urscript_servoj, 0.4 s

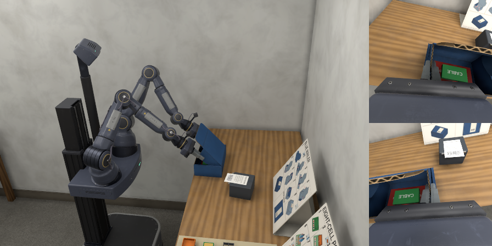R joints -75 69 -58 104 -2 -2 55, 565 24 117, 80 -2 -60, -7 -100 -6, 2. L joints 8 29 6 120 28 -27 -41, 565 229 117, 80 1 -60, 6 -100 6, 2. Torso joints 477. Base. Camera 817 -1514 1127, -19 87 -45, 98 19 -6
servoj([-1.3103, 1.2026, -1.0155, 1.8236, -0.0368, -0.0387, 0.9530]) # right
rq_move(250) # right
servoj([0.1387, 0.5021, 0.1119, 2.0905, 0.4869, -0.4739, -0.7165]) # left
rq_move(250) # left
set_torso([0.477])
set_base([0.000, 0.000, 0.0000])

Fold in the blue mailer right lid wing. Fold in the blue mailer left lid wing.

servoj([-1.3908, 1.3843, -1.0866, 1.8966, 0.0670, -0.2108, 1.0229]) # right
rq_move(254) # right
servoj([0.2673, 0.5852, 0.2071, 2.1599, 0.2301, -0.6992, -0.5603]) # left
rq_move(255) # left
set_base([0.000, 0.000, -0.0002])
